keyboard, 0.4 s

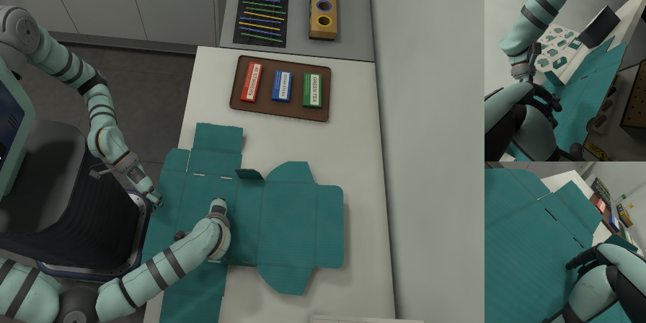R -40 929 263, 0 100 1, 20 -1 98, 57, tips 13 -8 102, 13 85 105, 5 37 62. L -213 917 303, 30 91 -27, -68 41 61, 31, tips 13 -9 91, 13 -70 91, 5 -37 62. Base. Camera 941, 3 91 42, 100 -3 0

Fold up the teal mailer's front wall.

R> x15 L> d3 f25 s1
